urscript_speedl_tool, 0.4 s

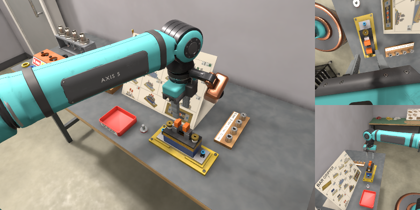R 34 454 462, 0 100 0, 62 0 79, 44. Camera 666, -6 68 73, 100 9 0

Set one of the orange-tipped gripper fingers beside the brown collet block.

speedl(in_tool([0.000, -0.001, 0.004, -0.01, 0.00, 0.01]), a=5)
rq_move(153)
